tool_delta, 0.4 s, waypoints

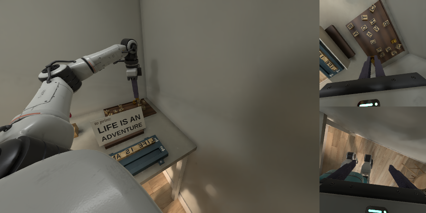R 272 230 -76, 0 100 0, 70 0 -71, 128. L -142 301 576, 0 100 3, -12 -4 99, 13. Base. Head 45 34. Camera 456, 0 56 83, 100 0 0

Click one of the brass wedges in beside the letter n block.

R500500500 L500500500500500500487 B486500500 E499500
